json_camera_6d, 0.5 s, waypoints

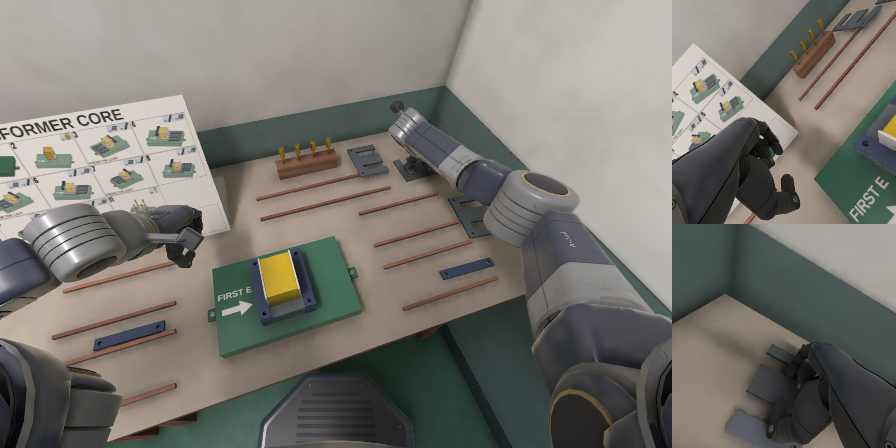R 245 -168 836, -8 40 91, 94 -27 20, 23, tips 17 20 107, 17 72 108, 7 44 65, -10 41 57, -21 41 52. L -271 45 551, 0 57 82, 0 82 -57, 16, tips 17 -25 106, 17 -69 108, 7 -44 74, -10 -40 66, -22 -39 60. Base. Head 0 55. Camera 591, 0 -57 -82
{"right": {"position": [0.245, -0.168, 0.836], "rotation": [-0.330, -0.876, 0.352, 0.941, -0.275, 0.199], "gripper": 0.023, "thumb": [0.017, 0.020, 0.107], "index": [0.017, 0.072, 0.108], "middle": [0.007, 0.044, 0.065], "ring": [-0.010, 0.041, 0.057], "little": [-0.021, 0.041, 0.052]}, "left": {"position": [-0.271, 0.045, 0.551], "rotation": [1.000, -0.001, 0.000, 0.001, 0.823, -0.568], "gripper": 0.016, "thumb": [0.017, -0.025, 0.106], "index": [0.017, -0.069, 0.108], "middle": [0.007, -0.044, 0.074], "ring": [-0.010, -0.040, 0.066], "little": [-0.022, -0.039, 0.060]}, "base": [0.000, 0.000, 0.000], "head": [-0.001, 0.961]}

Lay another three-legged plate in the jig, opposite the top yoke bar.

{"right": {"position": [0.246, -0.179, 0.820], "rotation": [-0.330, -0.876, 0.352, 0.941, -0.274, 0.199], "gripper": 0.009, "thumb": [0.017, 0.034, 0.102], "index": [0.020, 0.056, 0.102], "middle": [0.007, 0.045, 0.063], "ring": [-0.010, 0.041, 0.057], "little": [-0.021, 0.041, 0.052]}, "left": {"position": [-0.271, 0.045, 0.551], "rotation": [1.000, -0.001, 0.000, 0.001, 0.823, -0.568], "gripper": 0.017, "thumb": [0.017, -0.025, 0.106], "index": [0.017, -0.069, 0.108], "middle": [0.007, -0.044, 0.074], "ring": [-0.010, -0.040, 0.065], "little": [-0.021, -0.039, 0.059]}, "base": [0.000, 0.000, 0.000], "head": [-0.001, 0.961]}
